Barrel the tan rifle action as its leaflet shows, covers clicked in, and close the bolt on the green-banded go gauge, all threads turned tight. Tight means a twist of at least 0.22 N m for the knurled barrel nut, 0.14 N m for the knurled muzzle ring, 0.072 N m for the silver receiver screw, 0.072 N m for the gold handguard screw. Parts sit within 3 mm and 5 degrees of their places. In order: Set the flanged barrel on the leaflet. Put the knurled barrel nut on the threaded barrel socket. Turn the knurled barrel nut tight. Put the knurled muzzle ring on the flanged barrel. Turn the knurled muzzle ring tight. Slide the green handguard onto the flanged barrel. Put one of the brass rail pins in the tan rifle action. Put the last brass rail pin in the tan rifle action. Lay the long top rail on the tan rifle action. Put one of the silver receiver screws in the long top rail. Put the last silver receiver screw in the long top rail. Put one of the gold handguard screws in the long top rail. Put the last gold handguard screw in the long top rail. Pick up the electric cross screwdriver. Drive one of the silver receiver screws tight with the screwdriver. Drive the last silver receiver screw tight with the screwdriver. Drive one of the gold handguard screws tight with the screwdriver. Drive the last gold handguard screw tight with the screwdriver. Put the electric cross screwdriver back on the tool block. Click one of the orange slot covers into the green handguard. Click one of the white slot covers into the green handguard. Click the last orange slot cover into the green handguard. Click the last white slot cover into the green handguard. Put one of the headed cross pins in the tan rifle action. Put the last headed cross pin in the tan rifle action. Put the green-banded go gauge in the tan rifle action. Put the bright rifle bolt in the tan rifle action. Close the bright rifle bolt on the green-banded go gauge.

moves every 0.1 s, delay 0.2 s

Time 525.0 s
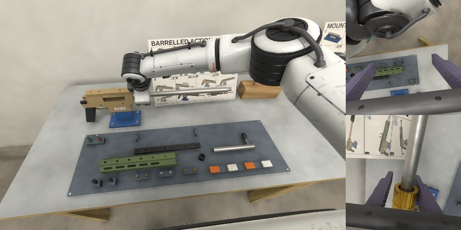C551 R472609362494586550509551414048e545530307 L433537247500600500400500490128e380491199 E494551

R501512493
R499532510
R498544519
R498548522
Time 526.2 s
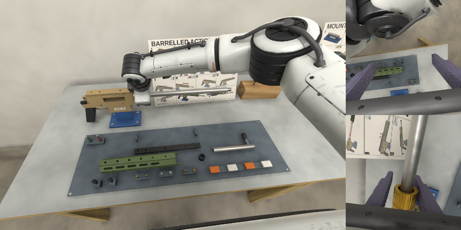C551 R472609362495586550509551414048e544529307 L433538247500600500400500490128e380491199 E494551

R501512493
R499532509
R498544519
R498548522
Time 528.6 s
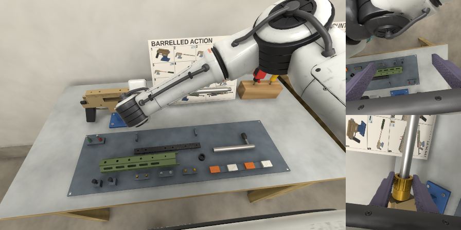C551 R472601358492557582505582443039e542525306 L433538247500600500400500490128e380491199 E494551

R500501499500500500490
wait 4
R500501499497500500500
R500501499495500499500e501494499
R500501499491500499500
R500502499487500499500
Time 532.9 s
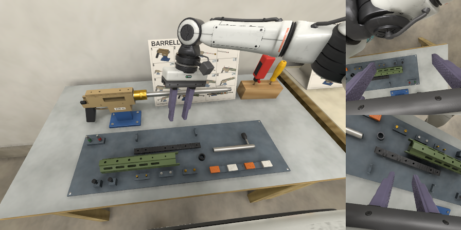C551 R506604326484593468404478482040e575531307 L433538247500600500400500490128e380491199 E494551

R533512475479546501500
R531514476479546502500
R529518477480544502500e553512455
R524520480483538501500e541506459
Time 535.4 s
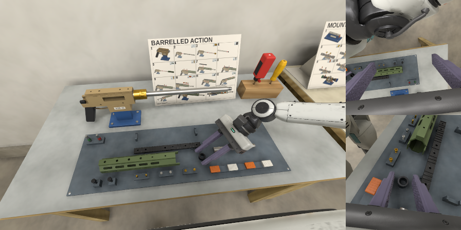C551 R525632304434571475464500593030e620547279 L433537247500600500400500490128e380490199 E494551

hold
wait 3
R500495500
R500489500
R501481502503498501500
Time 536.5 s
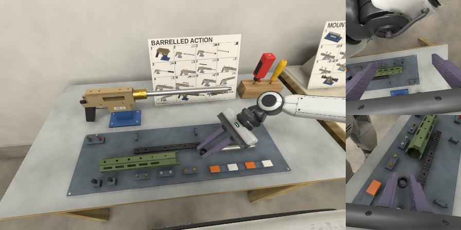C551 R525623306433571477459491591023e622545277 L433537247500600500400500490128e380490199 E494551

R507486525535476512500e506500491
R509490526539475511500
R511492527541475510500
R513493526541475508500
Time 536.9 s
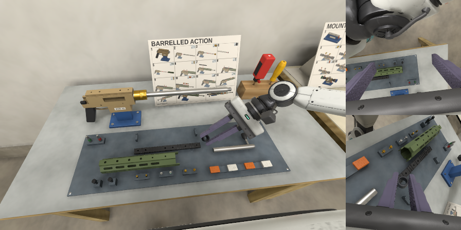C551 R529614317427567489438440551023e626544271 L433537247500600500400500490128e380491199 E494551

R516493526542475506500
R519493526543476504500
R521494526543477502500
R523494525544478499500e505498491
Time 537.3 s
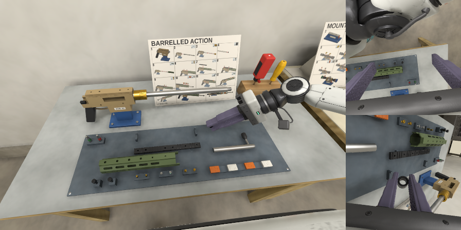C551 R536611328422563502438424480023e628547267 L433537247500600500400500490128e380491199 E494551

R524493524544478497500
R526492524544478495500
R528492522544478493500
R530492522544479491500
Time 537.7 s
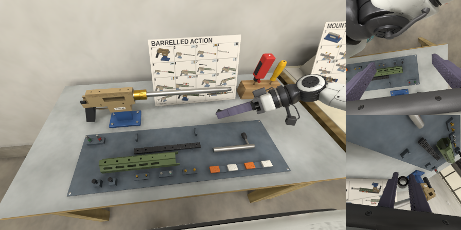C551 R545609338421560515451454426023e629547264 L433537247500600500400500490128e380491199 E494551

R530492521544480490500
R530492522543481488500
R528492524540482487500
R521493527534485488500
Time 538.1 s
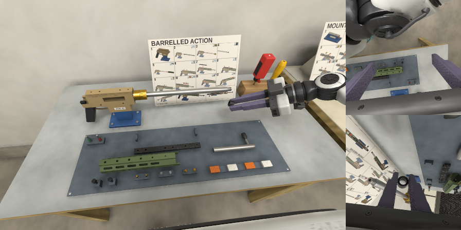C551 R560605349423556531482527405023e632547258 L433537247500600500400500490128e380491199 E494551

R512494529527488490500e495504510
R504496528518492493500
R498498525510496496500
R495500517505499498500
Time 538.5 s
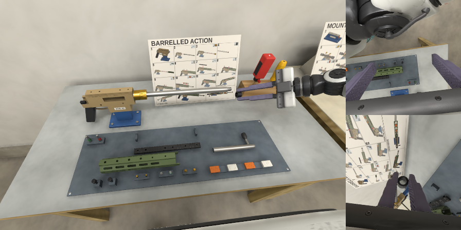C551 R566602359425553538504562422023e630549260 L433537247500600500400500490128e380491199 E494551

R496499511
R498499505
hold
hold
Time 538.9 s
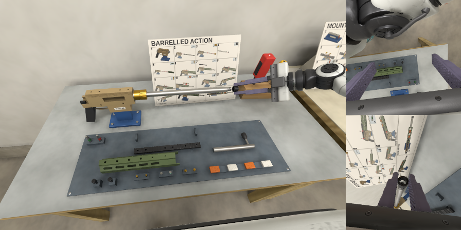C551 R565602366425553540507567426023e627551266 L433537247500600500400500490128e380491199 E494551

hold
R500500500
hold
R498500500500499500500
R496500499
R495500499
R495500499
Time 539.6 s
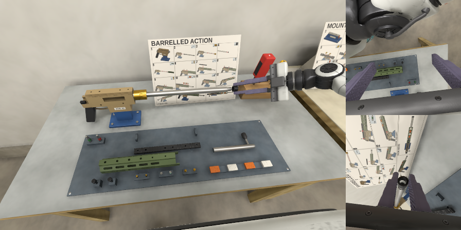C551 R564602366425553540508567426023e627552267 L433537247500600500400500490128e380490199 E494551

R494500499
R494500499
R495500500
R495500500
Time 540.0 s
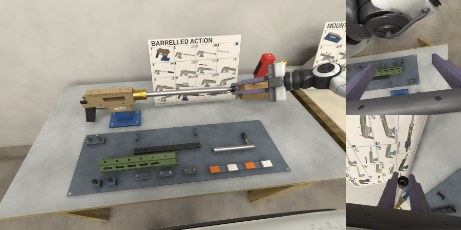C551 R562602366425553540508567426023e627552267 L433537247500600500400500490128e380490199 E494551

R495500499
R495500499
R495500499
R493500499
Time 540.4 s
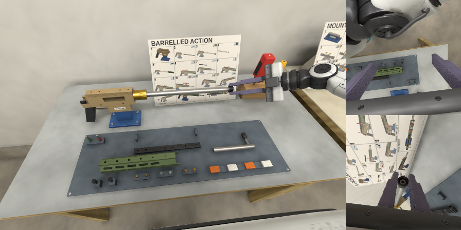C551 R560602366425553540508567426023e627552267 L433537247500600500400500490128e380490199 E494551

R500500500
hold
hold
hold
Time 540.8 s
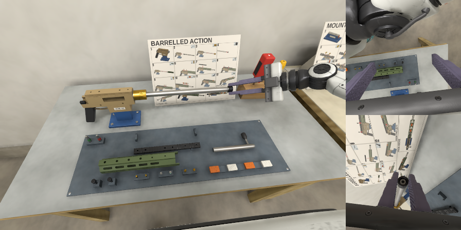C551 R560602366425553540508567426023e627552267 L433537247500600500400500490128e380490199 E494551

hold
hold
R499500500496499500500
R499501499491500500500
R500501499485500499500
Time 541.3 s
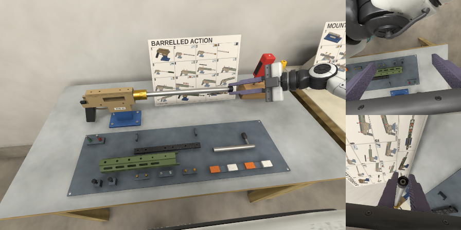C551 R560602366425553539508566425023e627552267 L433537247500600500400500490128e380491199 E494551

R500501499480500498500
R500502499474500498500
R500502498470500497500
R500501498472500497500
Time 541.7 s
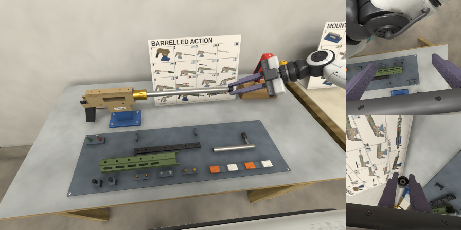C551 R560602365426563524509545411023e623551274 L433537247500600500400500490128e380491199 E494551

R500501499477501497500
R500501499484501498500
R500500500490500499500
R500500500495500499500
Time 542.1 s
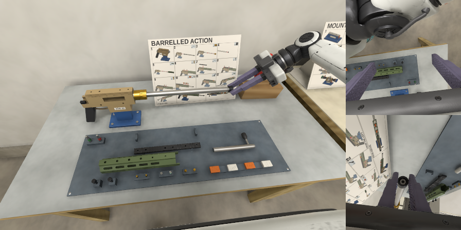C551 R560602364429570497510507401023e609549290 L433537247500600500400500490128e380490199 E494551

hold
hold
R500500500500501500510
R500500500500501500508
hold
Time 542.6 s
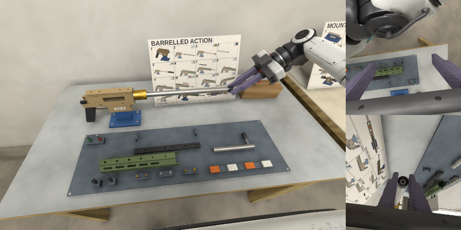C551 R560602364429570492510500401023e602548294 L433537247500600500400500490128e380490199 E494551

hold
hold
hold
R500501501502500496500e506495496
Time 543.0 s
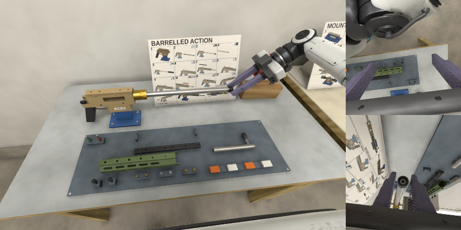C551 R560602364429570493510500400033e603548294 L433537247500600500400500490128e380490199 E494551

R499501501506502489500
R498500500510503483500
R499500499513504478500
R499500500514505474500e518479486
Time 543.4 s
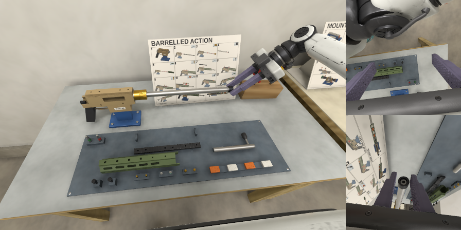C551 R559603364438578499508505400031e607546292 L433537247500600500400500490128e380490199 E494551

R499499500515505471500
R499497500516505470500
R499496501514505476500
R499497500510504483500
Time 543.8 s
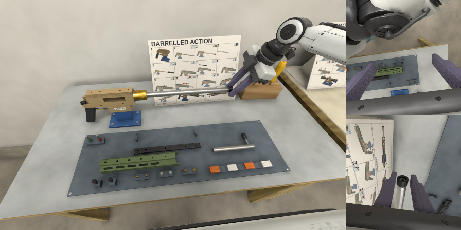C551 R559603364475594522507524403031e615538285 L433538247500600500400500490128e380491199 E494551

R500501496505502491500
R501507495
R501524503
R500542510e490513509
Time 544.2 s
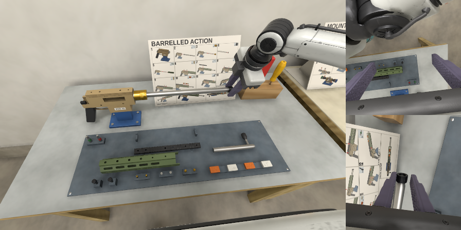C551 R559603364497593535509536407032e614535287 L433538247500600500400500490128e380491199 E494551

R499551514e486516512
R499547514e485518511
R499527514e486512510
R499502513e490499508
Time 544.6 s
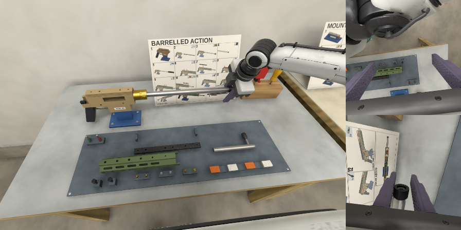C551 R558620370497594534509535407032e609541291 L433537247500600500400500490128e380491199 E494551

R500476502e501490501
R501458490
R502450485
R502455484
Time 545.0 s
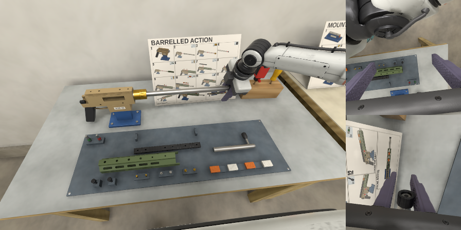C551 R558615371497594534509534406032e607539292 L433537247500600500400500490128e380490198 E494551

R501476483
R501500485
R501525497
R500542510
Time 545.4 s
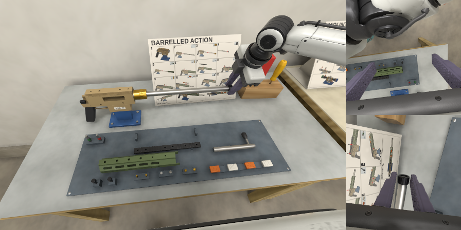C551 R559601364497594535509535407031e613533287 L433537247500600500400500490128e380490199 E494551

R499551514e486516512
R499547514
R499527515
R499502513
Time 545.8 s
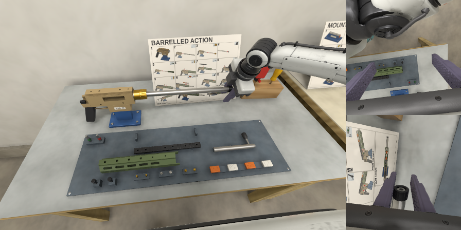C551 R558619370496594534509535407032e609540291 L433537247500600500400500490128e380490199 E494551

R499476503
R501458490
R501450485
R502455484
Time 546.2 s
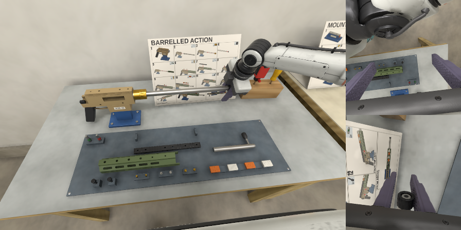C551 R558612371497594534509534407032e609538291 L433537247500600500400500490128e380490199 E494551

R502476483e511488490
R501500485
R500525497
R499542510
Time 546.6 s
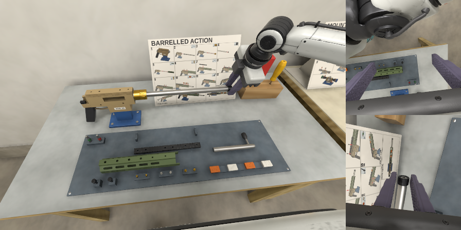C551 R559602364497594535509535407031e613534287 L433537247500600500400500490128e380491199 E494551

R499552514
R499549514
R499528515
R499505513e488499510
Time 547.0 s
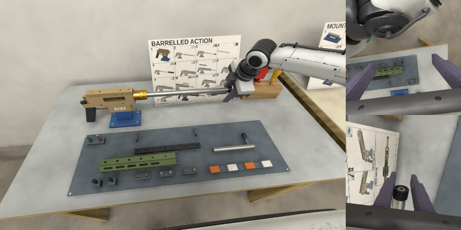C551 R558617369496594535509535407033e611539290 L433538247500600500400500490128e380491199 E494551

R500477503
R501458490
R501450484
R501455484
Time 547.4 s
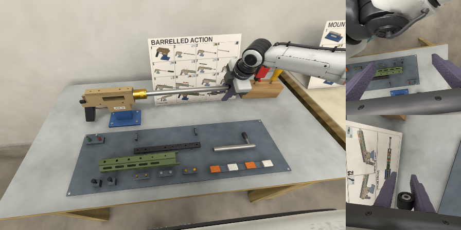C551 R558615371497594534509534406032e607539292 L433536247500600500400500490128e380490198 E494551

R502476483
R501499485
R500525497
R499543510e491513508
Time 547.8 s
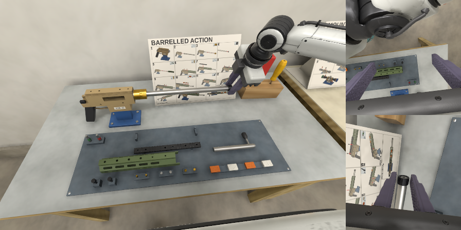C551 R559601364497594535509535407031e613533287 L433537247500600500400500490128e380490199 E494551

R499553514e486515512
R499549515e485519511
R499527515e487514509
R499503513e490501508
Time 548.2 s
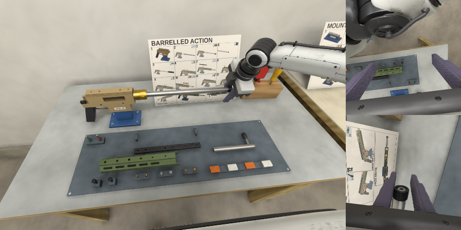C551 R558620370496594534509534406032e609541291 L433537247500600500400500490128e380491199 E494551

R500476503
R501458491
R501449485
R501454484
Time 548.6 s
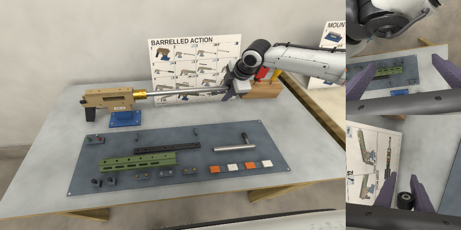C551 R558615371497594534509534406032e607539292 L433537247500600500400500490128e380490198 E494551

R501473487
R501492491501500500500
R501501496506500501500
R500503501512500501500
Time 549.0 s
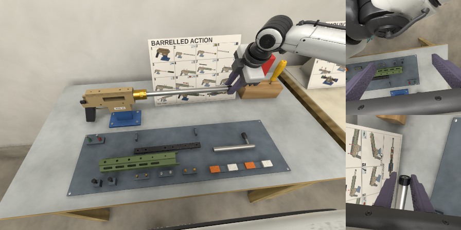C551 R559601366497594535509535407031e613533288 L433537247500600500400500490128e380490199 E494551

R501503503520500502500
R500502503525500503500
R499500502522500503500
R498500501515499502469
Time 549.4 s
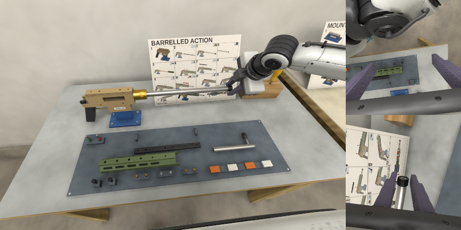C551 R559602366495583556508556418031e619536282 L433537247500600500400500490128e380490199 E494551

R499500501507499501500e503502495
R500500501502500500500
hold
hold
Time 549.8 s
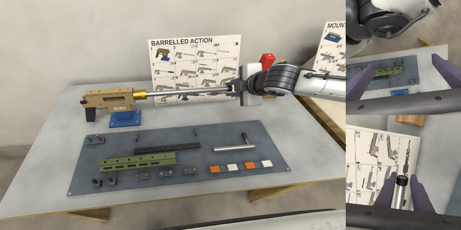C551 R558602366493571570507571430031e623540275 L433537247500600500400500490128e380491199 E494551

R500501499
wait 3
L501500501500499499500
L504501503501498497500
L507502505501496494500
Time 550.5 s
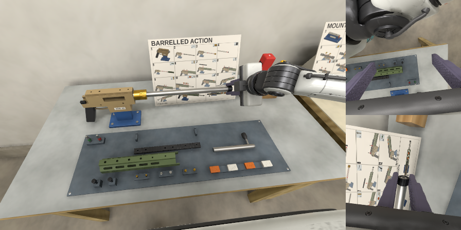C551 R558602366493570571507571430024e623539276 L434537248501600500401501490128e380491199 E494551

L511502508501493491500
L514501511501490489500
L518501514502488486500
L521500517501486482500
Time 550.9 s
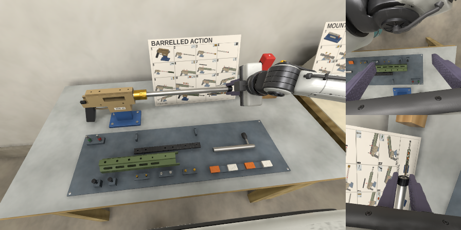C551 R559602366493570571507571430024e623539276 L437538250511599502402511482128e378493199 E494551

L523497520500484479500
L525494523499481477500e489518503
L527490525497479475500e489519503
L528486528495478472500e488523506
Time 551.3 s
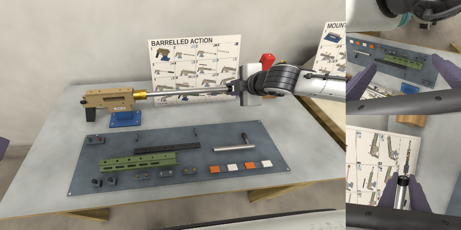C551 R559602366493570571507571430024e623539275 L448537260541591509420541457128e373501201 E494551

L527481532492477469500e487527508
L524476535489476466500e487530510
L521473537485476464500
L517470540482477462500
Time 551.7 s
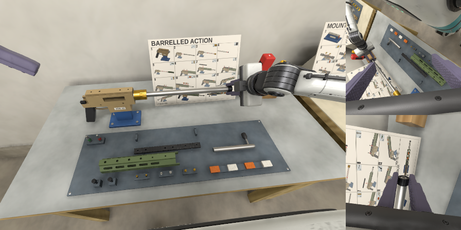C551 R558602366493570571507571430024e623539276 L459530271569570518458560432128e369508203 E494551

L512468543479477460500e490536516
L506469546475478459500e491538518
L500472549472481457500e493535520
L495476552469483456500
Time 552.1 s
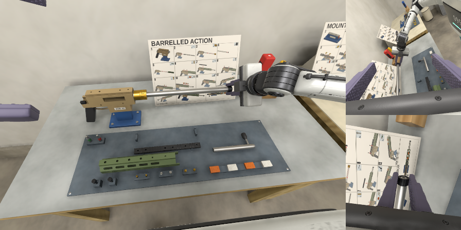C551 R559602366493570571507571430024e623539276 L465516292591524534525534409128e363526211 E494551

L491483554466485455500
L488492554465487455500
L487501554464489455500
L488510553463491455500
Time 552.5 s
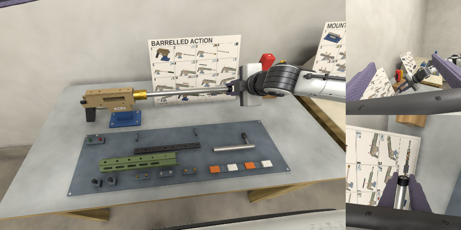C551 R559602366493571571507571430024e623539275 L462508315584485552544462419128e363542222 E494551

L488515551465491456500
L486516550468490460500
L485516548470490466500
L488517542472490475500
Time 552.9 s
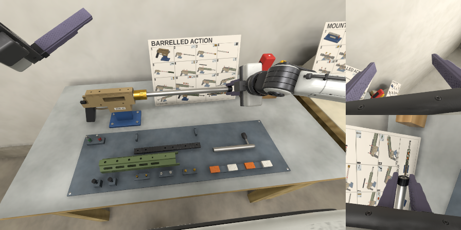C551 R559602366493571571507571430024e623539275 L456514337560471575507409459128e366554235 E494551

L493522534474490483500
L499528526474492488500
L506534519473494492500
L511539511473496496500
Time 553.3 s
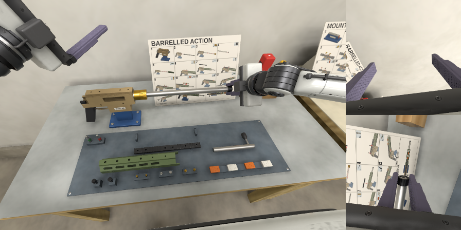C551 R558602366493571571507571430024e623539276 L453522352543487589483402494128e369554244 E494551

L514542503473498499500
L515544495473499502500e508483521
L515543488474499505500e509479521
L513540482475500507500e509480519
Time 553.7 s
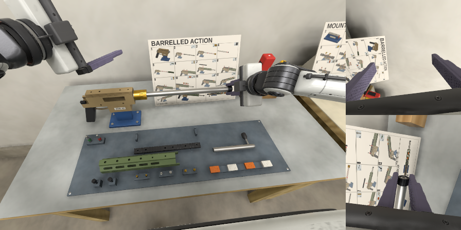C551 R558602366493571571507571430024e623539276 L458539355538522590477408533128e372549255 E494551

L510538478476501508500e508480516
L506534474478501509500e508480514
L503530472480501510500e507481512
Re500500500 L501526472482501510500e507483510
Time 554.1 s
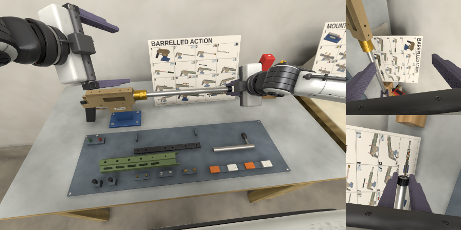C551 R558602366493571571507571430024e623540276 L464559345533561573488427567128e377538264 E494551

L498521473484502509500e507485508
L496517474485502509500e506487507
L495513477487501508500e507487507
L496509480490501507500e504487504
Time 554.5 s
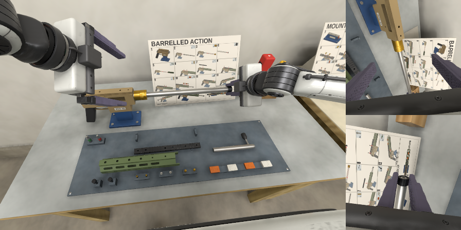C551 R558602366493571571507571430024e623540276 L463568334525579556498442582128e379533267 E494551

L496507484492501506500e505488504
L496505487493501505500
L497503492495500503500
L498502496498500502500
